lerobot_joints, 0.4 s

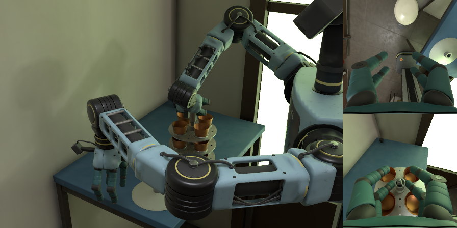R joints 126 30 -136 114 93 -108 -110, 412 -315 225, -5 -82 -57, -100 6 0, 40, tips 19 -28 131, 19 28 131, -19 18 132, -19 -17 132. L joints 91 30 -84 77 -90 96 -43, 552 149 202, 0 0 -100, 0 -100 0, 49, tips 19 33 131, 19 -32 131, -19 -32 131, -19 32 131. Torso joints 694. Base. Camera 247 927 825, 17 -88 -45, -98 -19 0
{"right_j1.pos": 126.2, "right_j2.pos": 30.0, "right_j3.pos": -136.1, "right_j4.pos": 113.8, "right_j5.pos": 92.8, "right_j6.pos": -108.5, "right_j7.pos": -109.5, "right_grip.pos": 36, "right_thumb_x.pos": 18.7, "right_thumb_y.pos": -28.3, "right_thumb_z.pos": 131.3, "right_index_x.pos": 18.6, "right_index_y.pos": 27.9, "right_index_z.pos": 131.2, "right_middle_x.pos": -18.6, "right_middle_y.pos": 18.2, "right_middle_z.pos": 131.8, "right_ring_x.pos": -18.6, "right_ring_y.pos": -17.2, "right_ring_z.pos": 131.6, "left_j1.pos": 91.4, "left_j2.pos": 30.2, "left_j3.pos": -84.4, "left_j4.pos": 76.7, "left_j5.pos": -90.4, "left_j6.pos": 96.4, "left_j7.pos": -43.4, "left_grip.pos": 44, "left_thumb_x.pos": 18.6, "left_thumb_y.pos": 32.7, "left_thumb_z.pos": 131.3, "left_index_x.pos": 18.6, "left_index_y.pos": -32.2, "left_index_z.pos": 131.3, "left_middle_x.pos": -18.6, "left_middle_y.pos": -32.4, "left_middle_z.pos": 131.1, "left_ring_x.pos": -18.6, "left_ring_y.pos": 32.2, "left_ring_z.pos": 131.3, "t1.pos": 693.6, "forward.pos": 0.0, "left.pos": 0.0, "turn_left.pos": 0.0}

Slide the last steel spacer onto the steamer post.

{"right_j1.pos": 124.2, "right_j2.pos": 29.4, "right_j3.pos": -136.8, "right_j4.pos": 113.6, "right_j5.pos": 91.8, "right_j6.pos": -106.8, "right_j7.pos": -108.1, "right_grip.pos": 36, "right_thumb_x.pos": 18.7, "right_thumb_y.pos": -28.1, "right_thumb_z.pos": 131.6, "right_index_x.pos": 18.6, "right_index_y.pos": 28.1, "right_index_z.pos": 131.2, "right_middle_x.pos": -18.6, "right_middle_y.pos": 4.9, "right_middle_z.pos": 127.4, "right_ring_x.pos": -18.6, "right_ring_y.pos": -3.4, "right_ring_z.pos": 126.7, "left_j1.pos": 91.4, "left_j2.pos": 30.2, "left_j3.pos": -84.4, "left_j4.pos": 76.8, "left_j5.pos": -90.3, "left_j6.pos": 96.4, "left_j7.pos": -43.4, "left_grip.pos": 44, "left_thumb_x.pos": 18.6, "left_thumb_y.pos": 32.1, "left_thumb_z.pos": 130.9, "left_index_x.pos": 18.6, "left_index_y.pos": -32.6, "left_index_z.pos": 131.4, "left_middle_x.pos": -18.6, "left_middle_y.pos": -32.6, "left_middle_z.pos": 131.4, "left_ring_x.pos": -18.6, "left_ring_y.pos": 32.6, "left_ring_z.pos": 131.4, "t1.pos": 693.6, "forward.pos": -0.2, "left.pos": -0.1, "turn_left.pos": 0.0}
